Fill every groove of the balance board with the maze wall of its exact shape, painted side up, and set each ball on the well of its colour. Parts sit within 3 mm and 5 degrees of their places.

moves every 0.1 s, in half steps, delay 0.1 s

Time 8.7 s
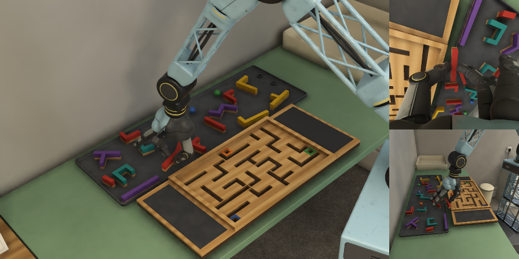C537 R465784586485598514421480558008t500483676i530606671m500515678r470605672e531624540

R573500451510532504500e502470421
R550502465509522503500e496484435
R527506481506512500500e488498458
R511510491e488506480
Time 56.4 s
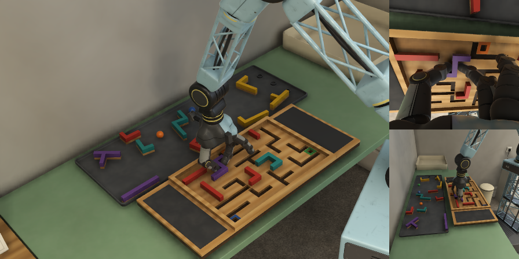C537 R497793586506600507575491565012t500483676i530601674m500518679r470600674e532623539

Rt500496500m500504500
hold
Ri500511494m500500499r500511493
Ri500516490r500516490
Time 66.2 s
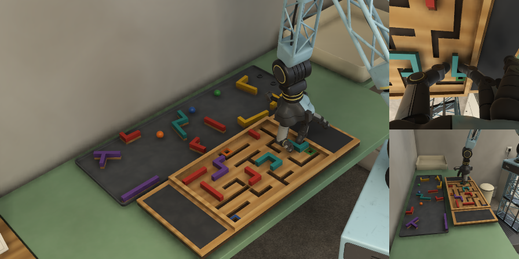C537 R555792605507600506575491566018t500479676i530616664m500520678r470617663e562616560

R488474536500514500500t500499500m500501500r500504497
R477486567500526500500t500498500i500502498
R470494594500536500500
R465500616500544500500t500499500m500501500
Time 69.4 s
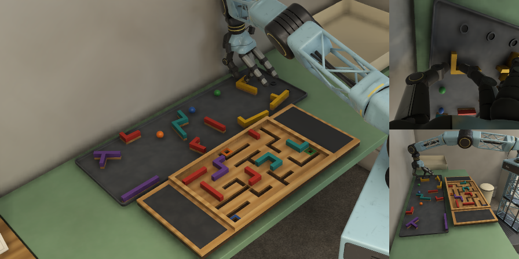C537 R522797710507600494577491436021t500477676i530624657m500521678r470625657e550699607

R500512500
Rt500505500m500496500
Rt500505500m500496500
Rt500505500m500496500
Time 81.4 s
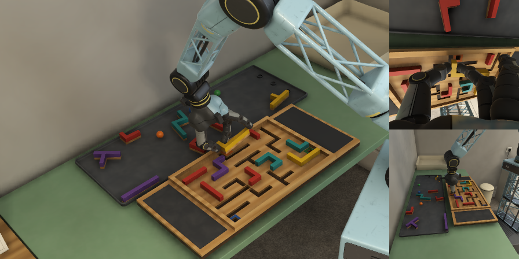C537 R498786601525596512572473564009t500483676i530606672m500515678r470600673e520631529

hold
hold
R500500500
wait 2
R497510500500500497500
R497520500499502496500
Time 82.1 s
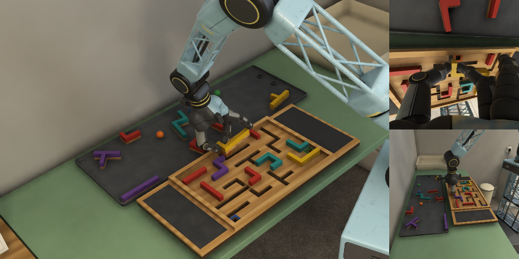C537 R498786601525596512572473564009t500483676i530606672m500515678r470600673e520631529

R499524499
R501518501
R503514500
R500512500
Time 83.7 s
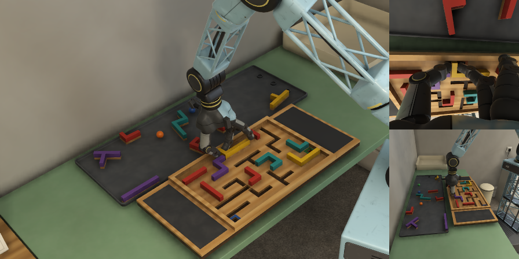C537 R498793602509599505576490565010t500483676i530606672m500517679r470600673e527629542

Rt500498500m500501500
Rt500497500m500502500
Rm500502500
Ri500506496r500508495
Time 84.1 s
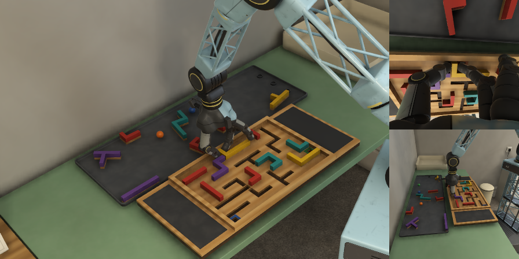C537 R498793602508600505576491565014t500481676i530606672m500518678r470600673e528629543

Rt500499500i500512492r500515491
Rt500499500i500512491r500515490
R499498501t500499500i500510492r500512491
R493488510i500508493r500510493
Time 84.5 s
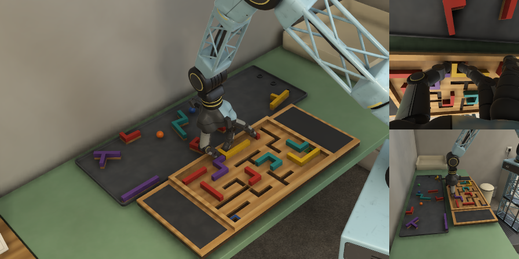C537 R498793602508600505576491565017t500479676i530615665m500519679r470613666e528629543

R483476520500502500500i500507494r500506496
R468472541500506500500r500505496
R449476564501508501500t500498500m500501499
R430484586501512501500m500502500
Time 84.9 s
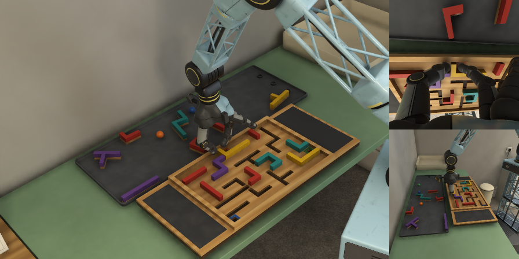C537 R495789606509600504577491563017t500479676i530624658m500519679r470622659e528629543

R425496594501512501500
R421500599501512501500m500501500
R421502599501514501500
R425506594501512501500e475580554
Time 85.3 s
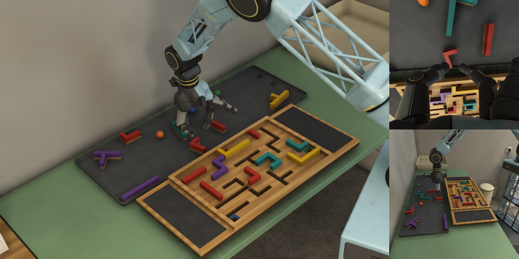C537 R480787625509600504582490557021t500477676i530624657m500521678r470624657e522641550

R430512586503510503500
R446524570501508504500
R462530547500506503500
R481528526501504501500
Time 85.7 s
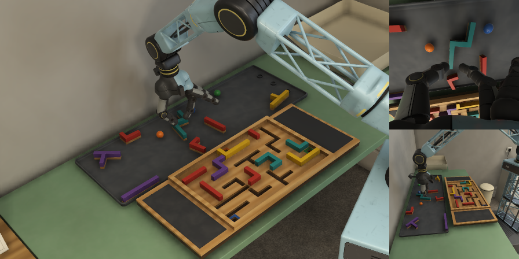C537 R466789642509600504586491550021t500477676i530624657m500521678r470624657e517658561

R490520510
R499510501
R500504500
hold
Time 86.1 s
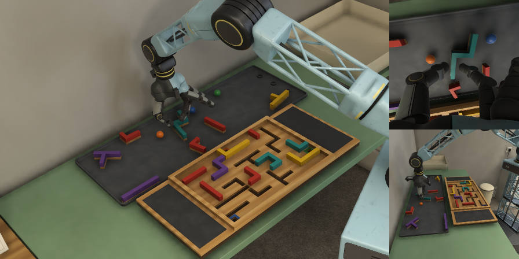C537 R463794646508600504587491549021t500477676i530624657m500521678r470624657e515664564

hold
hold
R500508500
R501518501
R501526501500502500500
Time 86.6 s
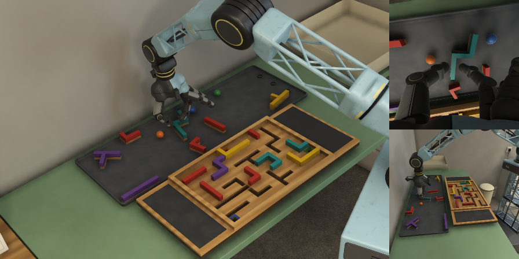C537 R463794646508600504587491549021t500477676i530624657m500521678r470624657e515664564

R501524501t500502500m500498500
R500518500t500505500m500495500
R500512500
Rt500505500m500495500
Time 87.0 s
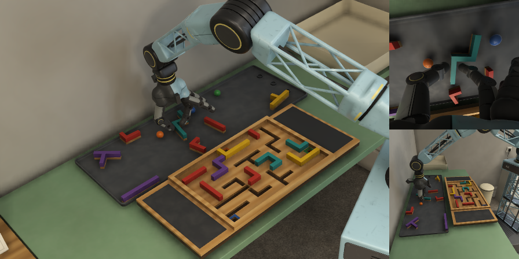C537 R463799646508600504587491548017t500478676i530624657m500519678r470624657e514667565

Rt500505500m500495500
Rt500502500m500495500
Rt500502499i500499501m500496498r500499501
Rt500504498i500493505m500492496r500494505
Ri500493506m500493497r500493506
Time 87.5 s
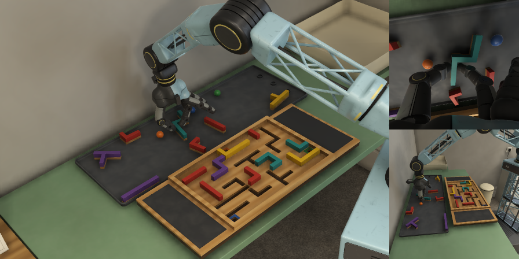C537 R463800646508600504587491548010t500482676i530624657m500515679r470624657e514667565

R501498499500498500500t500506498i500492506m500492497r500492506
R507484496500490500500i500492506r500492506
R517466494500480500500i500492506r500492506
R534440491501460499500i500492505r500492505
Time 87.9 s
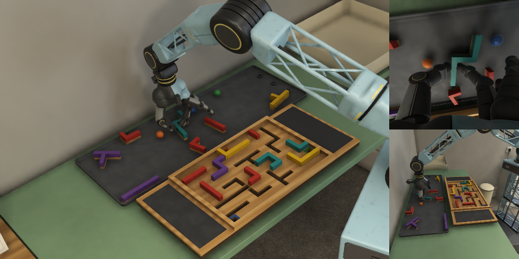C537 R464799646508600504586491550008t500483676i530615665m500515678r470615664e515666564

R549426487504442499500i500492505r500492505
R562436482504426499500i500492505r500492505
R570460476503416497500i500493504r500492504
R575484478503412497500
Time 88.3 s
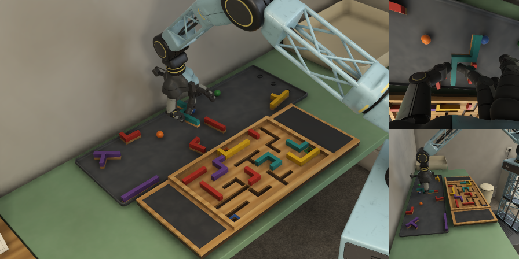C537 R473786643506599510561489579008t500483676i530605671m500515678r470606671e523649561

R575494478504412499500
R575496478506412500500
R573498479504412501500
R568498482501418501500
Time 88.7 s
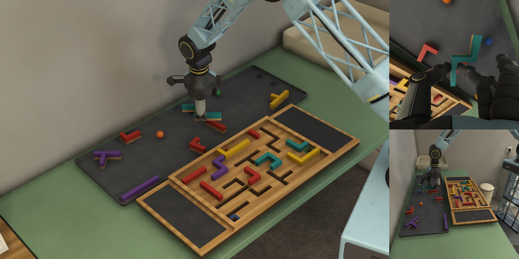C537 R488784639499599515502485599008t500483676i530601673m500515678r470600673e538634563

R563500484501426501500
R556500485503432503500
R554500485501438504500
R554498488500440503500e597488547
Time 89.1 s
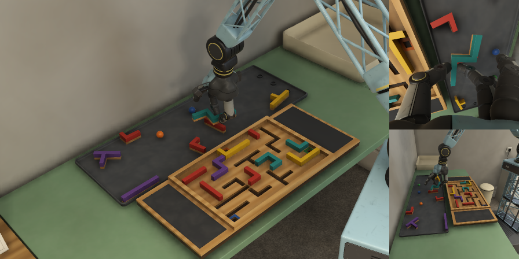C537 R501784635490598515449482584008t500483676i530601673m500515678r470600673e557626571

R552500489500442503500e592492543
R551500488500442503500e581494534
R548500488500442503500e574496527
R548500488499440504500e571498524
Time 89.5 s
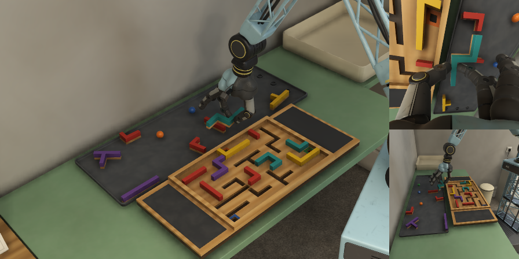C537 R511784632482598510419480555008t500483676i530601673m500515678r470600673e574623578

R551500488499442504500e568502525
R549498489499442504500e574504527
R551500488499440504500
R554502488497436503500
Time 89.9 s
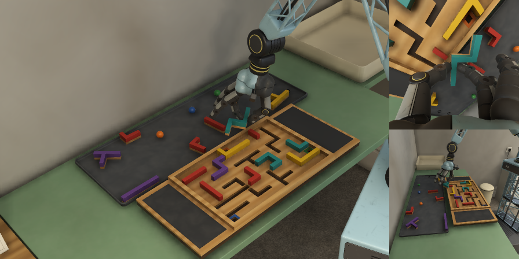C537 R521784629478597502404478517008t500483676i530601673m500515678r470600673e589623583

R554500488497434503500
R556500488496430504500
R562500485496426504500
R556502488496434504500
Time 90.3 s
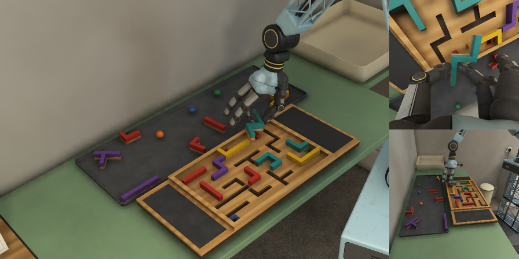C537 R532784626477597490407475471008t500483676i530601673m500515678r470600673e607627590

R541500490497448503500
R523504494497468500500
R511508497499486499500
R501508499
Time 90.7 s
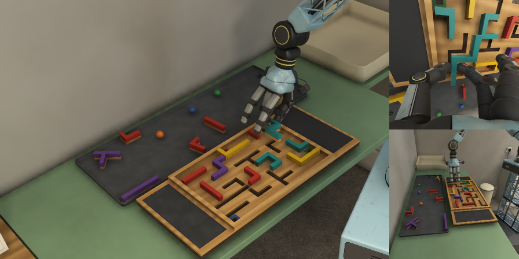C537 R542784624481596480426473439008t500483676i530601673m500515678r470600673e619632594

R499504499500500500500
hold
hold
hold
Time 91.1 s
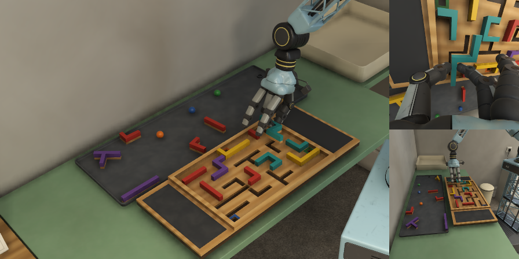C537 R542785624482596479426473438008t500483676i530601673m500515678r470600673e619633594

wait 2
R500510500499500499500
R500522500496500499500
R500526500
R501520499
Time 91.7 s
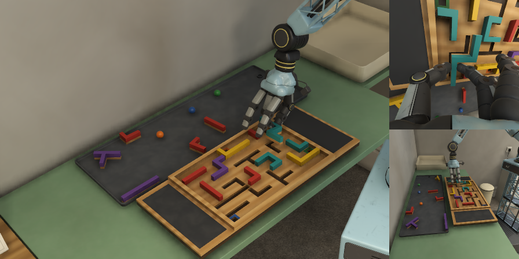C537 R542787624482596478426472438008t500483676i530601673m500515678r470600673e618635596

R500514497
R499512499
R497508503
R496504504
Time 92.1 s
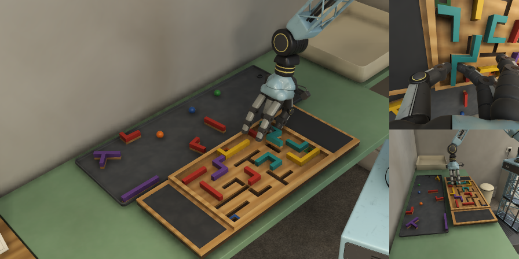C537 R542791624482596478426472439008t500483676i530601673m500515678r470600673e617637598

R499502504
R501502504501500499500
R500502500508500494500
R497504494514500488500
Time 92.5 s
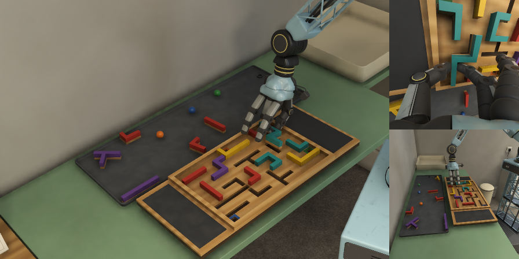C537 R542792625483596478426472438008t500483676i530601673m500515678r470600673e617638598

R494506492520500486500
R496504493520500486500t500504498m500494498
R497502494514500489500t500501500m500498500
R497500497508500494500t500499500m500500499
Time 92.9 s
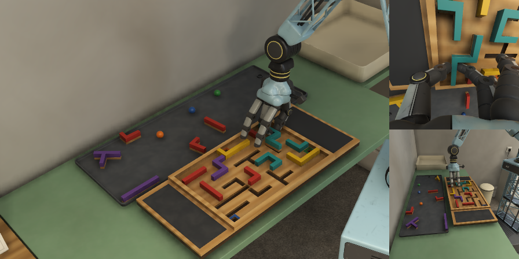C537 R541793624491599489424486436008t500483676i530601673m500515678r470600673e604631593

Rm500500499
R500500500501500499500t500499500m500500499
Rt500498500m500501500
Rt500496500m500503500
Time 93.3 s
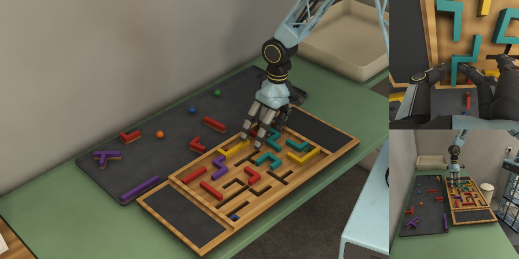C537 R541793623494600493424491436011t500482676i530601673m500517678r470600673e599629591

hold
hold
Rt500499500
hold
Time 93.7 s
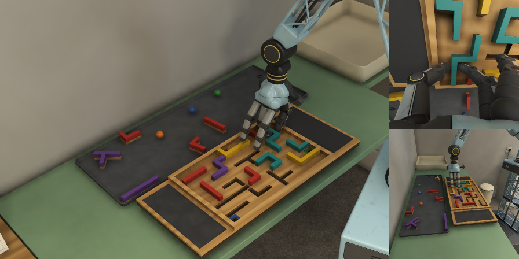C537 R541793624494600493424491436017t500479676i530601673m500519678r470600673e599629591

R500498500
R500488500
R500476503i500506497r500506497
R503470517500498500500i500514491r500515491
R505472538500496500500t500498500i500516490m500501500r500518489
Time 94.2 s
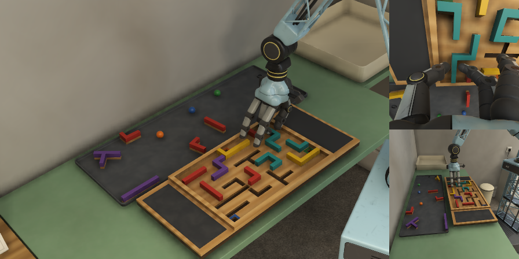C537 R541790624494600493424491436018t500478676i530604672m500519678r470603672e600628590

R508484569500494500500i500515489r500516489
R513494596500492500500i500511492m500501500r500510492
R514500614501490501500i500507494m500501500r500506495
R517502623501490501500r500504497
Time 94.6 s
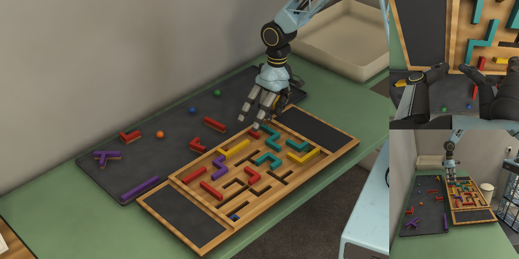C537 R543787640494600493427491432020t500477676i530622659m500520678r470621660e604631593

R517502626501490501500i500502498
R517502626503490500500
R514506620503490500500
R514510609503490500500
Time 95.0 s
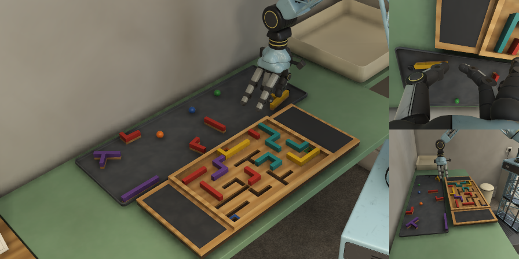C537 R547787666494600492433491427021t500477676i530624657m500521678r470625657e609643602

R511522586503492500500
R508532561503494500500
R503530531
R500520511
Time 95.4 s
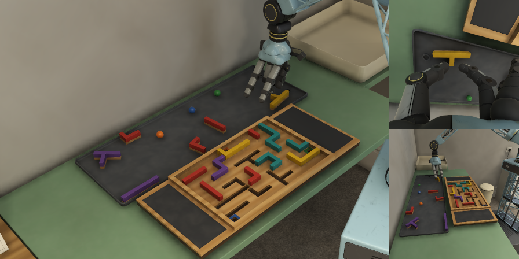C537 R549792682495600492437491423021t500477676i530624657m500521678r470624657e609656610

R499508501
hold
hold
hold
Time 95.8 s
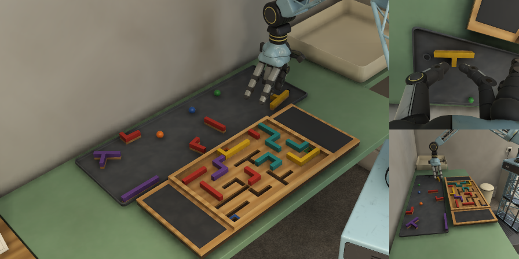C537 R549794683495600493437491423021t500477676i530624657m500521678r470624657e608659611

hold
R499510499
R500518497
R499526496
R499524499t500502500m500498500
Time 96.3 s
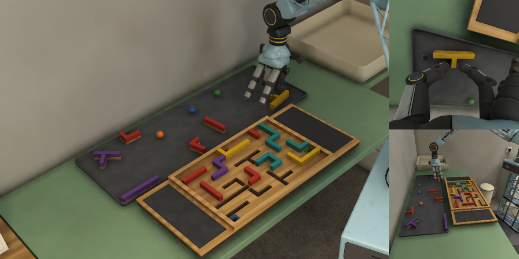C537 R549796682495600493437491423021t500477676i530624657m500521678r470624657e608659611

R499518499t500505500m500495500
R500510500
Rt500505500m500495500
R500502500t500505500m500495500
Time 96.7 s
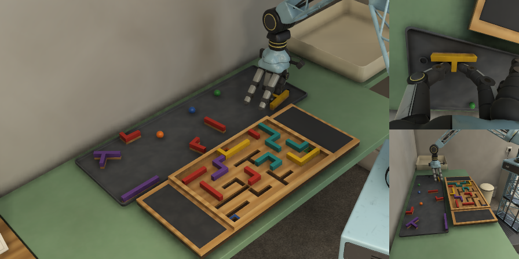C537 R549800682495600493437491423014t500480676i530624657m500517678r470624657e607662612

Rt500505500m500495500
Rt500502499i500499501m500496498
Rt500504498i500493506m500492496r500496504
Rr500492507
R500498497t500506498i500492506m500491497r500491507
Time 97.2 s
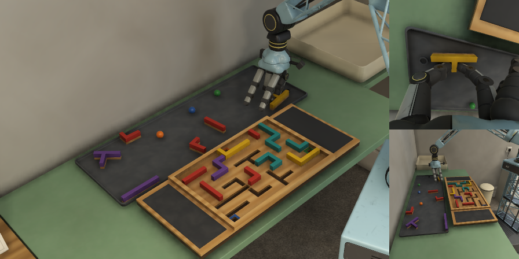C537 R549800682495600493437491423009t500483676i530623659m500515678r470624658e607662612

R498484490499508501500i500492506r500492506
R496466482500520503500i500492506r500494504e510466484
R490438465503540503500i500492505r500492505e505432466
R484422445503556503500i500492505r500492505
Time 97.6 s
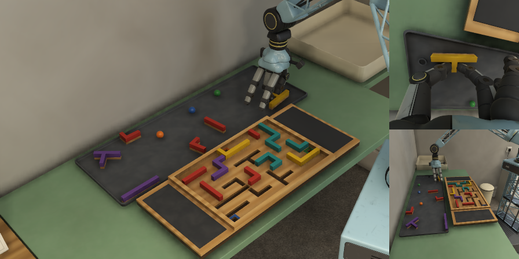C537 R548797680493600493432491427008t500483676i530613666m500515678r470613666e608658611

R478430428503572503500t500505498i500493504r500492505
R476452418503582503500i500493504r500494504
R476478418503586503500
R476492418503584503500
